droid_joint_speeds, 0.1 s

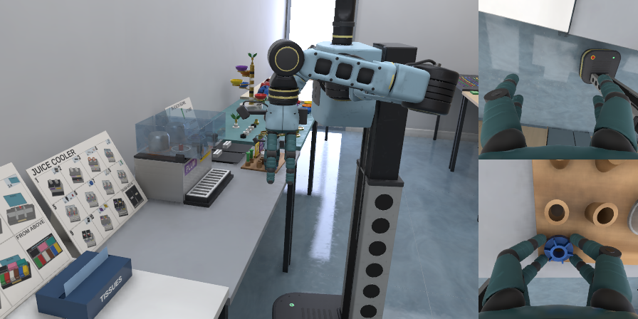R joints 49 91 -107 107 -113 36 -51, 244 -453 23, 0 0 -100, -20 -98 0, 34, tips 18 -25 131, 19 25 131, -19 26 131, -19 -25 131. L joints 86 124 -73 119 -81 101 -94, 235 527 378, 0 0 -100, 0 -100 0, 112, tips 19 66 131, 19 -66 131, -19 -66 131, -19 66 131. Torso joints 749. Base. Camera 259 1354 677, 7 -94 -33, -100 -8 2

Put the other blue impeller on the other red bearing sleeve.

[0.00, 0.00, 0.00, 0.00, 0.00, 0.00, 0.00, 0.78, -0.005, 0.025, 0.000, 0.000, -0.031, 0.000, 0.000, -0.027, 0.000, 0.000, 0.021, 0.000, 0.00, 0.00, 0.00, 0.00, 0.00, 0.00, 0.00, 0.00, 0.000, 0.000, 0.000, 0.000, 0.000, 0.000, 0.000, 0.000, 0.000, 0.000, 0.000, 0.000, 0.000, 0.000, 0.000, 0.00]
